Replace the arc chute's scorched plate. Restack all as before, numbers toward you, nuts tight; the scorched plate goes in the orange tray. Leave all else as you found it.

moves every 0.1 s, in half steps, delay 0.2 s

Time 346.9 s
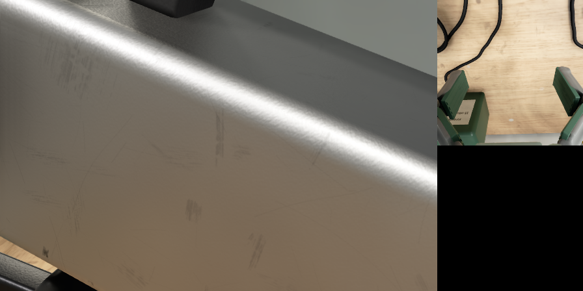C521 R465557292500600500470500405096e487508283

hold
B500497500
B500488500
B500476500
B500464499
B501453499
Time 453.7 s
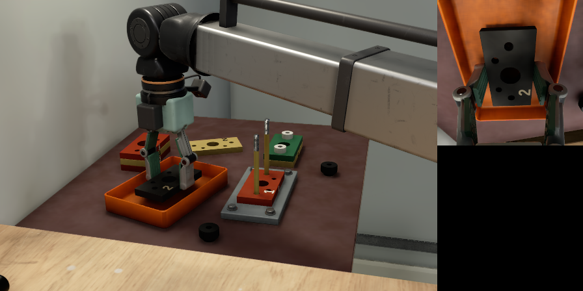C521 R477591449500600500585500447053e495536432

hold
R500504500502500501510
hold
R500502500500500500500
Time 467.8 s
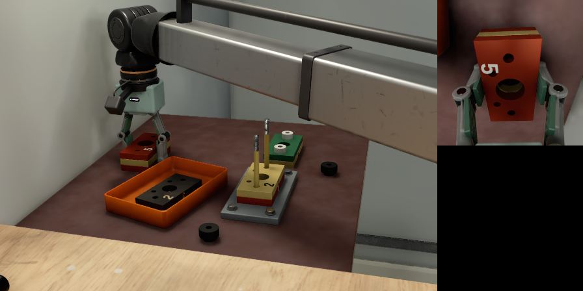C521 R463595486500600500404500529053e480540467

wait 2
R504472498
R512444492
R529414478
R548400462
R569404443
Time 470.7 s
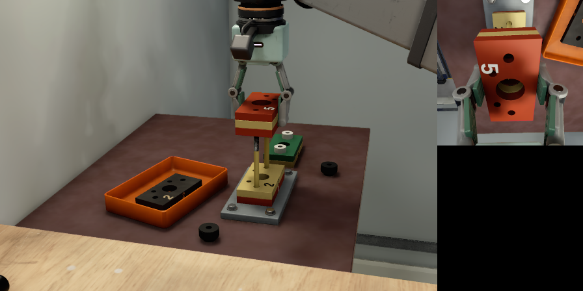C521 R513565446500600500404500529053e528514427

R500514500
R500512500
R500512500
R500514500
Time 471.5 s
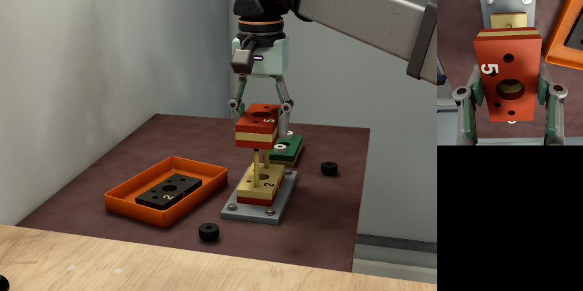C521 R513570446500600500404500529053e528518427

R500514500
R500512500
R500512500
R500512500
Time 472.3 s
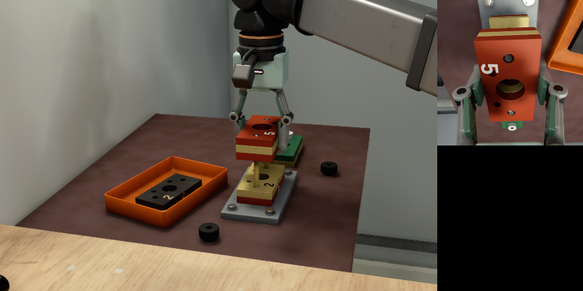C521 R513575446500600500404500529053e528522427

R500514500
R500514500
R500512500
R500508500
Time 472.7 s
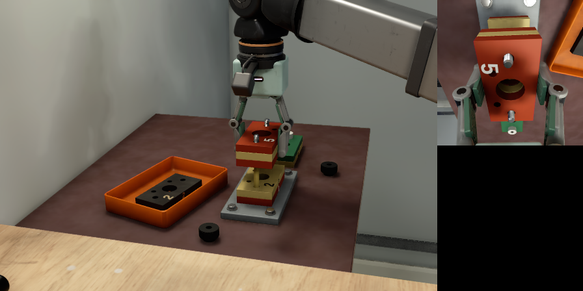C521 R513578446500600500404500529053e528525427

hold
hold
hold
R500516500
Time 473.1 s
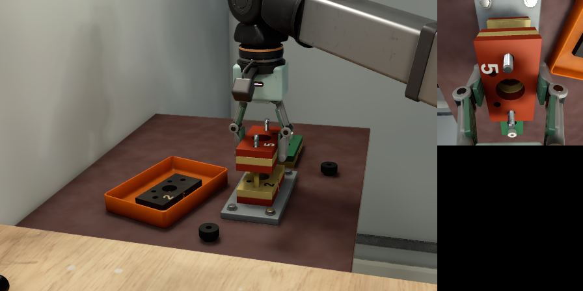C521 R513579446500600500404500529053e528526427

R500532500
R500540500
R500536500
R501526498
R500516500
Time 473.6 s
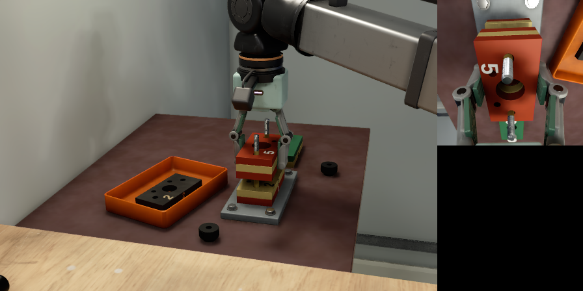C521 R513583446500600500404500529053e528530427

hold
R500504500500500500514
hold
hold
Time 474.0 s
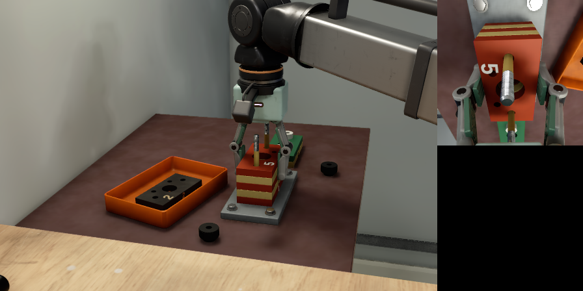C521 R513587446500600500404500529053e528533427

hold
hold
hold
R500470500
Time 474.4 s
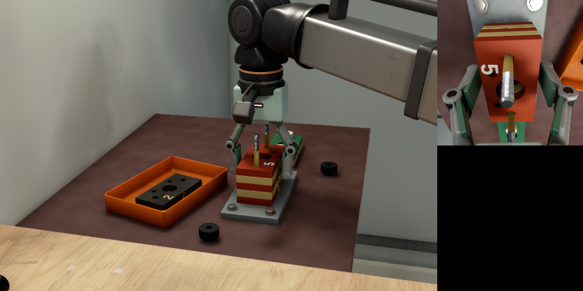C521 R513587446500600500404500529067e528533427

R500438500
R500402500
R502382501500496500500
R503386513500478500500
R509402526500456500508
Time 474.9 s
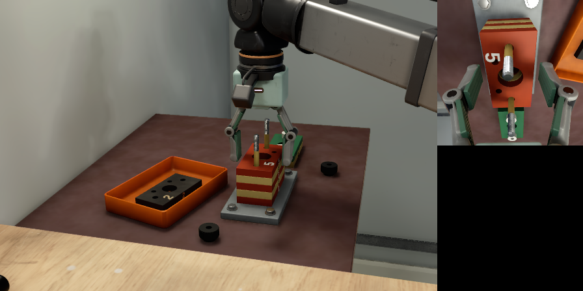C521 R513579446500600500404500529067e528526427

R516436547500422500500
R520464564500394500500
R525486576500374500500
R526496581500364500500
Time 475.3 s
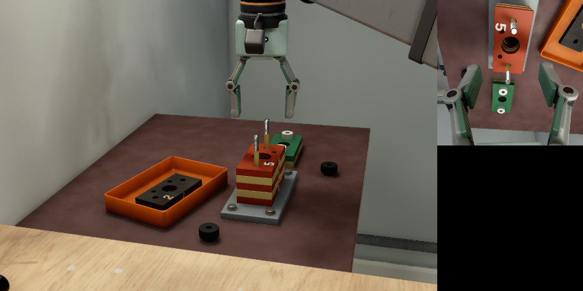C521 R514562449500600500400500508067e529512430

R527500583500358500500
R527502583500358500500
R524508580501356498500
R525518576501358498500
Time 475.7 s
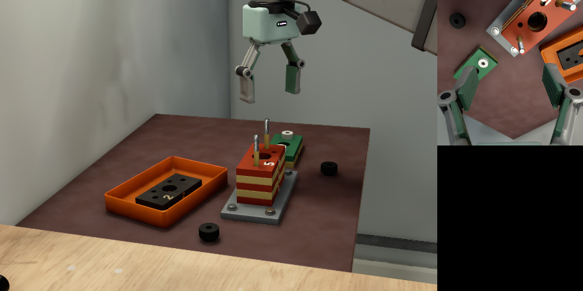C521 R518561462500600500420500440075e532510442

R522534568501356498500
R521550559500356500500
R516562553500356500500
R516568550500358500500
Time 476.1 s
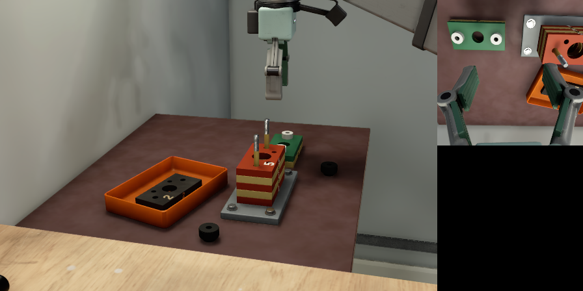C521 R521562473500600500478500403075e535512454

R516570547500360500500
R514572546502366501500
R510568537500384500500
R510560529500410500500
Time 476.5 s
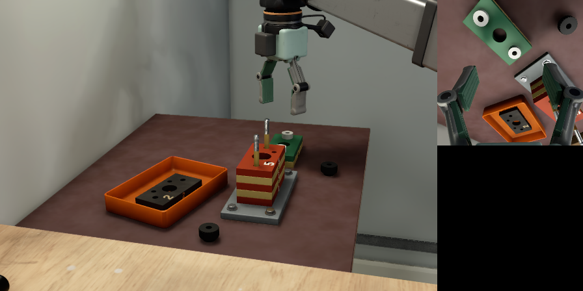C521 R525574483500600500562500422075e537521462

R506540518500444500500
R504522508
hold
hold
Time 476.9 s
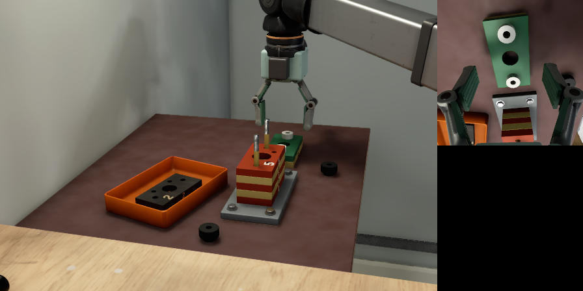C521 R526584488500600500594500467075e538530467

hold
hold
R500522500
R500544500
R500554500
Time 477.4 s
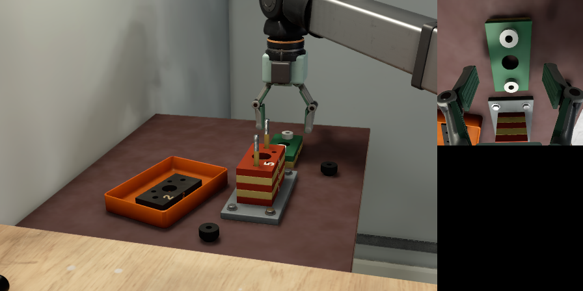C521 R526585489500600500596500471075e539531467

R500550500
R500536500
R500526500
hold
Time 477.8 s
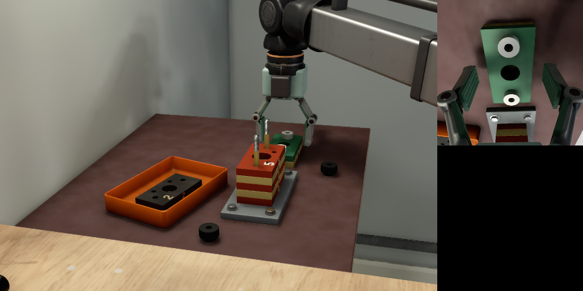C521 R526592489500600500596500471075e539537467

hold
hold
R500500500500500500464
hold
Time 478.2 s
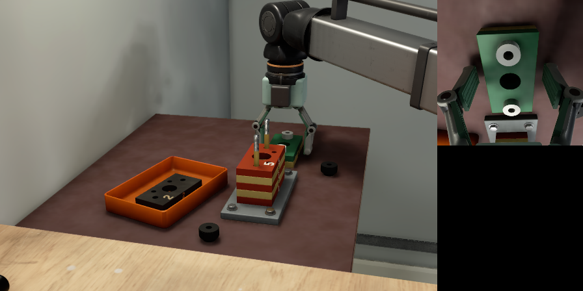C521 R526595489500600500596500471075e539540467

hold
hold
hold
hold
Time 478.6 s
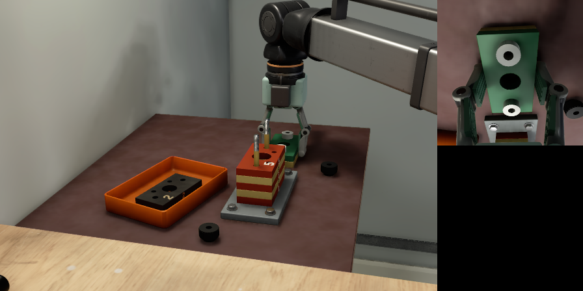C521 R526595489500600500596500471053e539540467

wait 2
R500472497
R496442492
R492404478
R488382464
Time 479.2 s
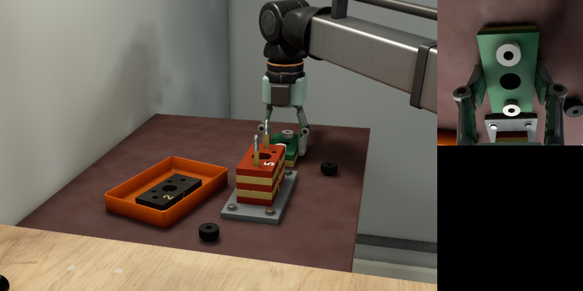C521 R526594489500600500596500471052e539539467

R484372450
R482370441
R478384430500498500500
R474404416
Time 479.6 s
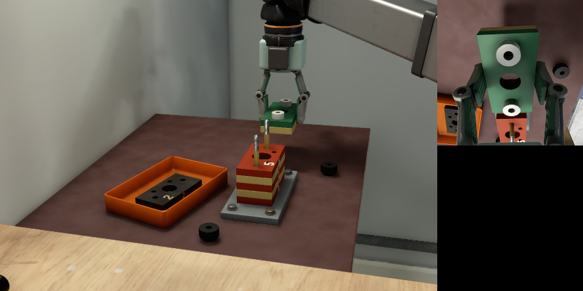C521 R524575483500600500596500471052e537525462

R468436398
R463464383
R461490376
R462508380
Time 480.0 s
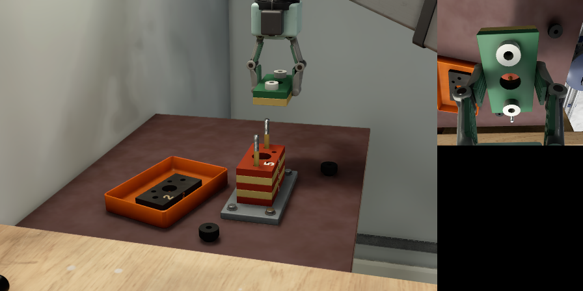C521 R520560469500600500596500471052e534510450

R470524405
R478532432
R487528463
hold
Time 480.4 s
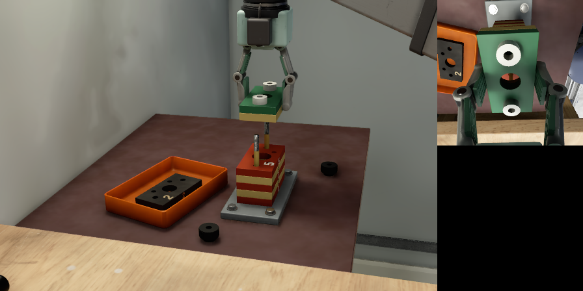C521 R514562450500600500596500471052e529510433

hold
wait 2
R500500500
R502504501
R502506501
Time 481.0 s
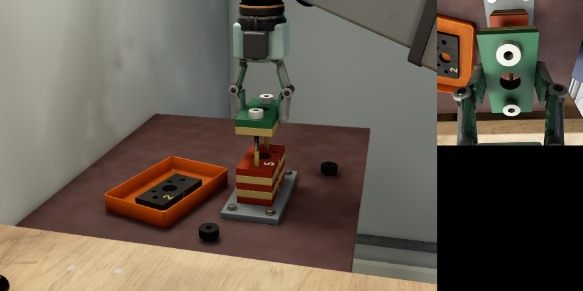C521 R513565447500600500596500471052e528514428

R502510501
R500512500
R500512500
R500512500
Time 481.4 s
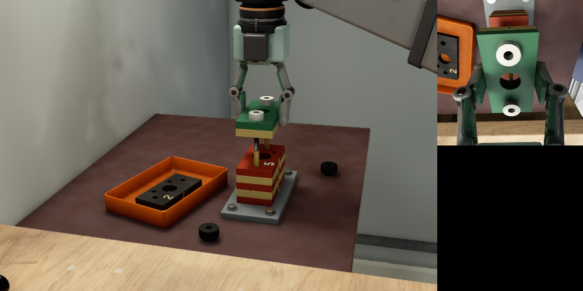C521 R513566447500600500596500471052e528515428

R500512500
R500514500
R500514500
R500514500
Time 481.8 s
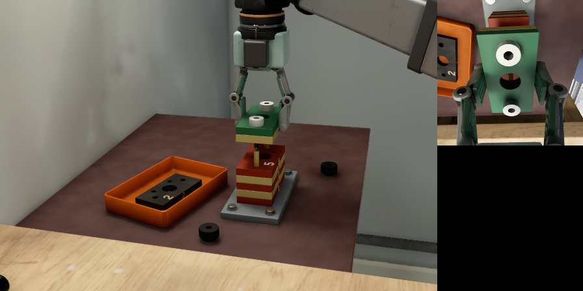C521 R513568447500600500596500471052e529516428

R500514500
R500514500
R500514500
R500512500
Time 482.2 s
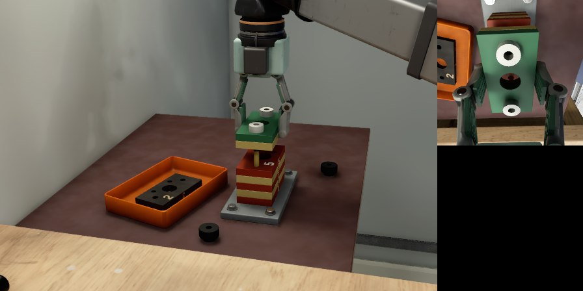C521 R513570447500600500596500471052e529519428

R501512498
R500512500
R500514500
R500514500
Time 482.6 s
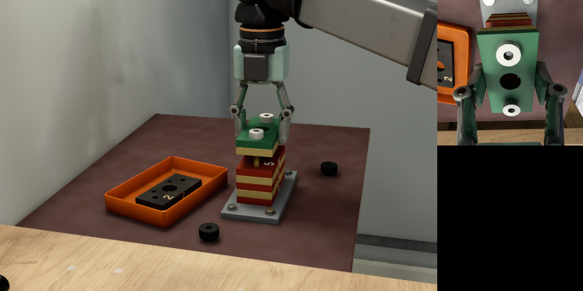C521 R513573447500600500596500471052e529521428

R500514500
R500510500
R500506500
hold
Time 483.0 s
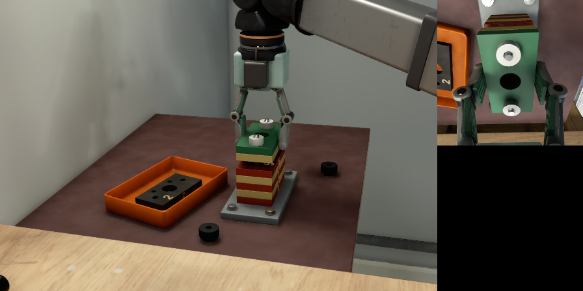C521 R513575447500600500596500471052e529523428

hold
hold
R500504500
R500508500
R500510500
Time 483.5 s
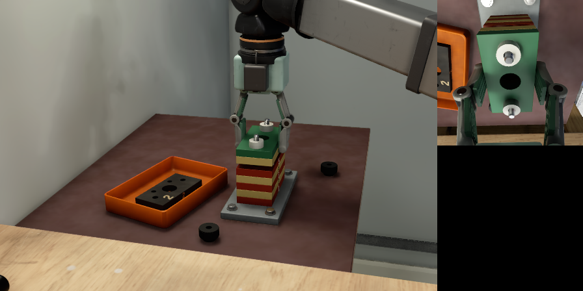C521 R513576447500600500596500471052e529524428

R500510500
hold
R500504500500502500515
hold
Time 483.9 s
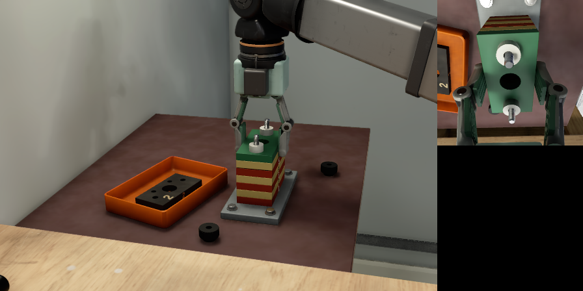C521 R513578447500600500596500471052e529525428

hold
hold
hold
hold
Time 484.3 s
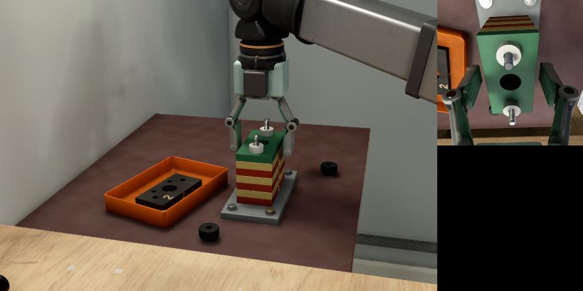C521 R513578447500600500596500471068e529525428

R501470498
R500440497500498500500
R493412489500494500500
R485404477500490500477
R467422449500478500500
R451448422500468500500
